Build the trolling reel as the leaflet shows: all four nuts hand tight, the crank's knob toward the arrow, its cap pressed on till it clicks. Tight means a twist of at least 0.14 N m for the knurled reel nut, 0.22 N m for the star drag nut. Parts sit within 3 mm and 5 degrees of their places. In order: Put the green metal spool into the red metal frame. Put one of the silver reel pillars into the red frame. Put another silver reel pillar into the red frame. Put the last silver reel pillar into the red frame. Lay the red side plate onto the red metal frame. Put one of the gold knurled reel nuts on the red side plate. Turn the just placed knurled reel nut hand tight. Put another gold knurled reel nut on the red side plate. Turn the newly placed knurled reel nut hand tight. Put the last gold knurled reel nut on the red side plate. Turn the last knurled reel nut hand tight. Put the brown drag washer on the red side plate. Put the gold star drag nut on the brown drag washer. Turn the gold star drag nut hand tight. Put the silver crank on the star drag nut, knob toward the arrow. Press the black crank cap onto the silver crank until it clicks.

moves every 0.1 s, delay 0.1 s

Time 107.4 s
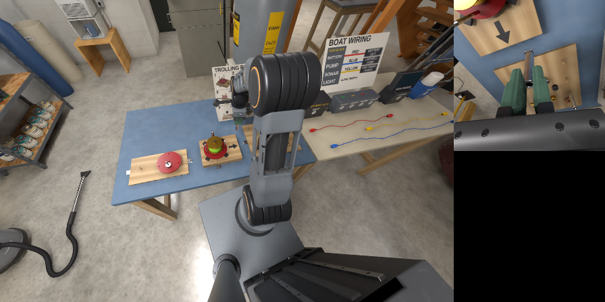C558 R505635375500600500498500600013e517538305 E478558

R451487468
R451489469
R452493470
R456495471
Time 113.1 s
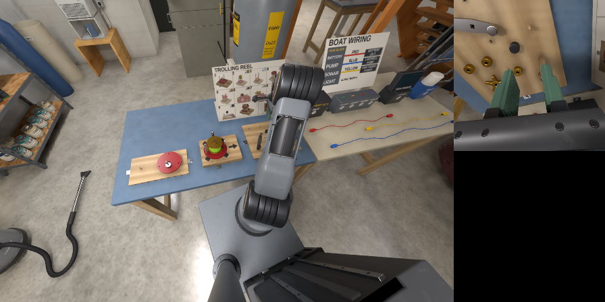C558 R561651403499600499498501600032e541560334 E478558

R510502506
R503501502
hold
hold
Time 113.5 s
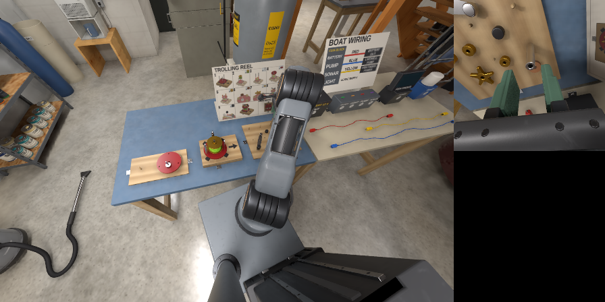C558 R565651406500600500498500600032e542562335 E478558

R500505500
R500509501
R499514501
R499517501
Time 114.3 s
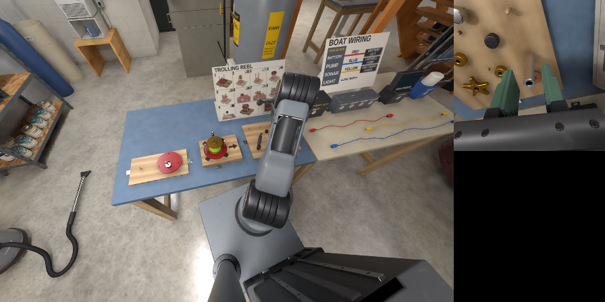C558 R565660406500600500498500600032e543566338 E478558

hold
R500499500500500500469
hold
R500500500
hold
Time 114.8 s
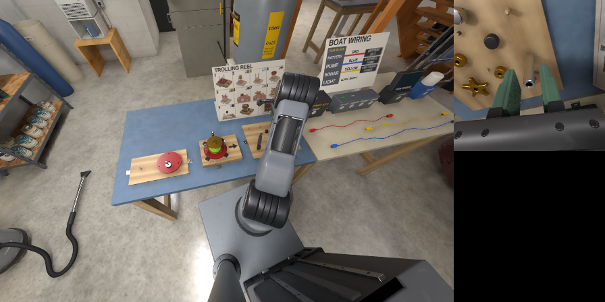C558 R565660406500600500498500600018e543566338 E478558

hold
hold
hold
hold
R500491500
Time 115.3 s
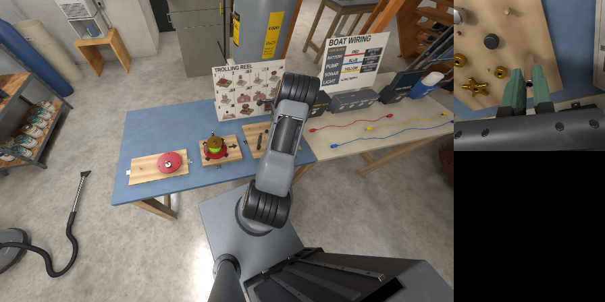C558 R565660406500600500498500600013e543566338 E478558

R500481499
R499472499
R494468496
R478472486
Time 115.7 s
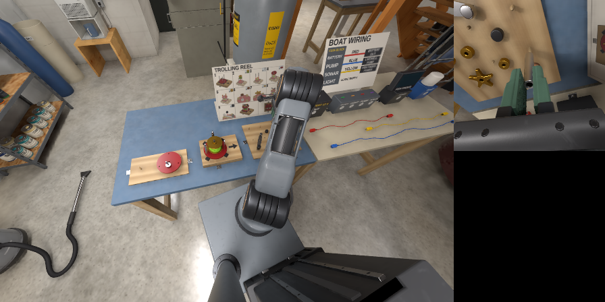C558 R564649405500600500498500600013e541561334 E478558

R461479473
R452484467
R449485465
R448486464
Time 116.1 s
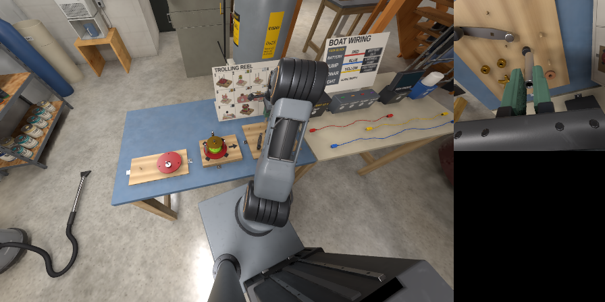C558 R545641392500600500498500600013e532547321 E478558

R448487464
R449487465
R449486465
R448486465
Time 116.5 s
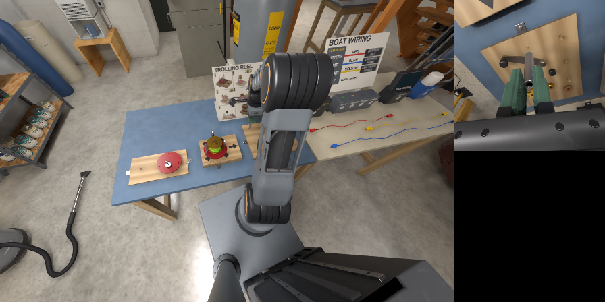C558 R522636377500600500498500600013e523539307 E478558

R448487465500500501500
R450487465
R453488467
R464491475
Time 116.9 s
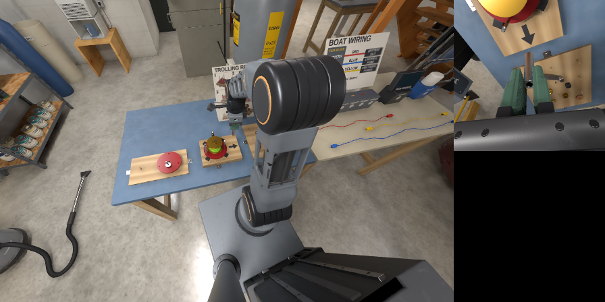C558 R500630362500600501498499600013e519535293 E478558

R477494485
R489497494
R496500498
hold
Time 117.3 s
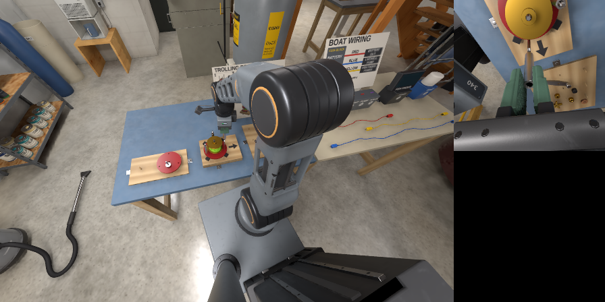C558 R494628358499600500498500600013e518534291 E478558

R500500500
hold
R500502501
R500505501
R500507501
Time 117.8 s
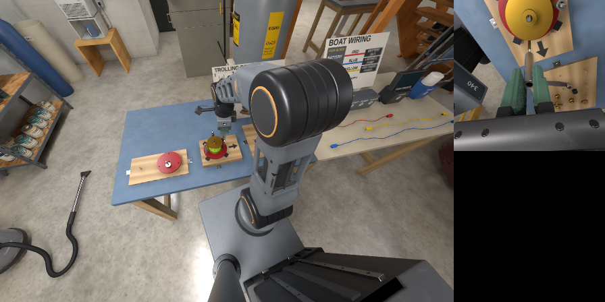C558 R494630358499600500498500600013e518534291 E478558

R500508500
R500509500
R500512500
R500518500
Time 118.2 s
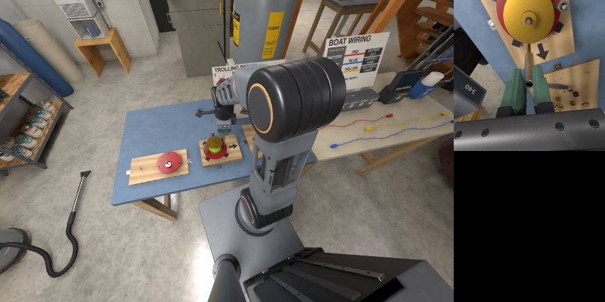C558 R494634358499600500498500600013e517535294 E478558

R500523500
R500525500
R500525500
R500525500
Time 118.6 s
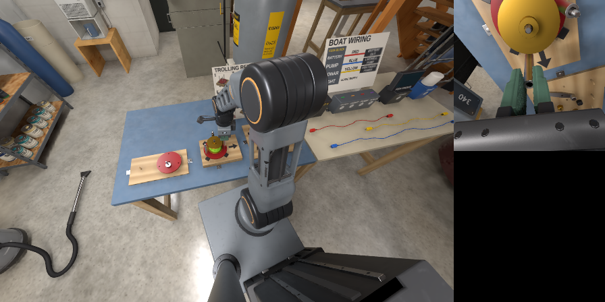C558 R494645358500600500498500600013e515537301 E478558

R500523499
R500517499
R500511500
R500505500
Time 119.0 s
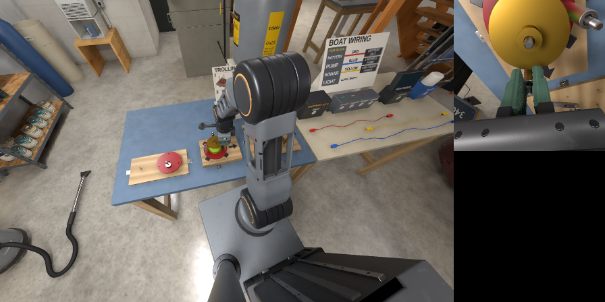C558 R494653358500600500498500600013e513539306 E478558

hold
hold
R500501500500500500519
hold
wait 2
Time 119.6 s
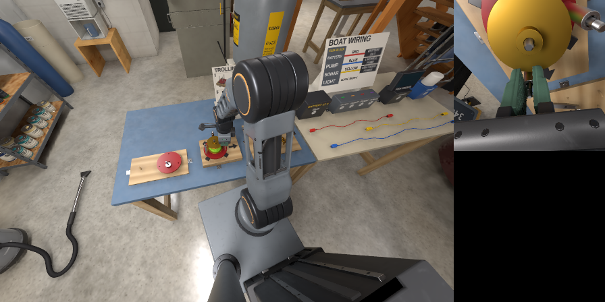C558 R494653358500600500498500600017e513539306 E478558

hold
hold
R500495500
R500486500
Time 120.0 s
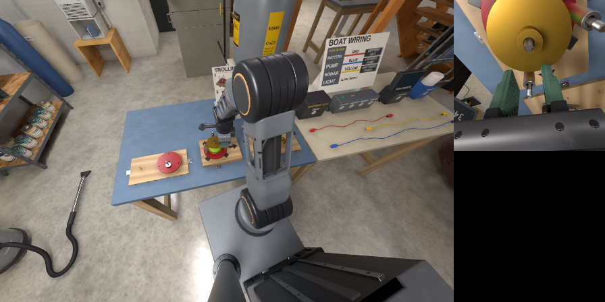C558 R494653358500600500498500600032e513539306 E478558

R498476500
R496469499
R482473495500490499500
R460486488500473500500
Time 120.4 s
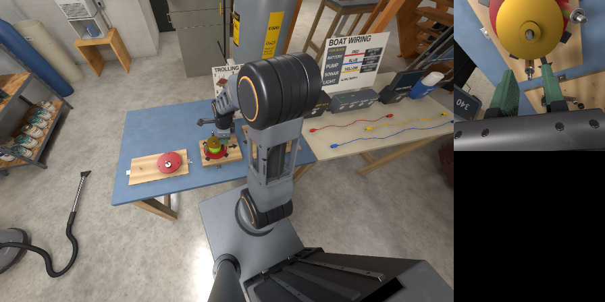C558 R492642358500600500496500600032e515536298 E478558

R444496483499461500514
R439500481499457500500
R438503481500457500500
R438508481500457500500
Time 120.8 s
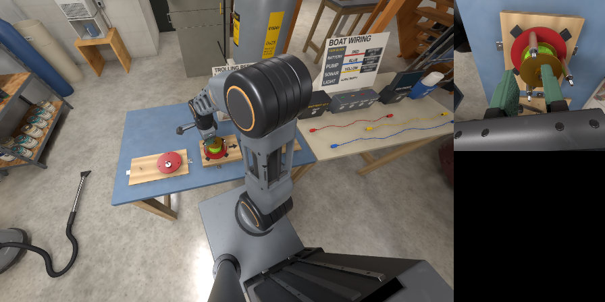C558 R468640351500600500442500581037e506538298 E478558

R439514481499457501500
R440520481499456501500
R443524482499457501500
R444526483499458501500
